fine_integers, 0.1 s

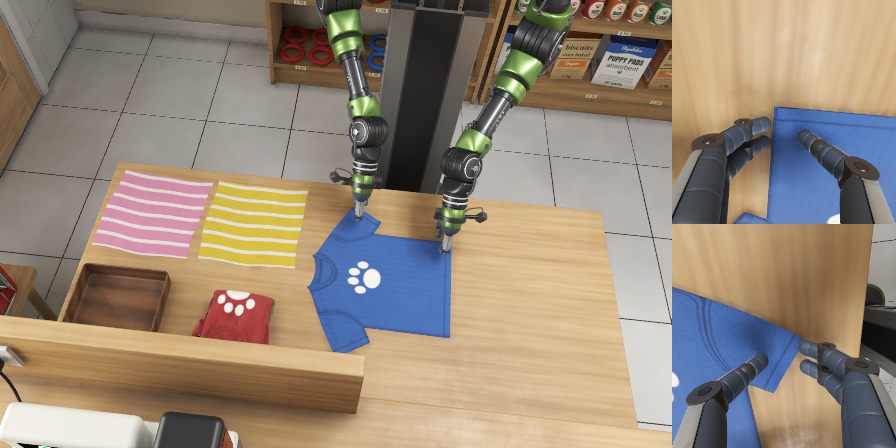R 334 -145 28, 0 0 -100, -100 1 0, 33, tips 0 -26 146, 12 25 147, -12 24 146. L 407 78 29, 0 0 -100, 100 -1 0, 29, tips 0 23 145, 12 -23 147, -12 -22 147. Base. Camera 1281 -150 1356, -56 -3 -83, -11 99 4
33423,-14512,2849,22103,-22307,-4,3321,0,-2581,14580,1151,2456,14662,-1151,2443,14644,40675,7757,2865,22288,22133,26,2855,0,2326,14532,1152,-2266,14687,-1152,-2212,14687,0,0,0

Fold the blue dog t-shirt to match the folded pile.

33311,-14420,1994,22113,-22308,1,3269,0,-2573,14584,1152,2444,14668,-1152,2428,14695,40661,7693,2001,22285,22137,30,2902,0,2332,14527,1151,-2254,14693,-1152,-2287,14698,3,6,1
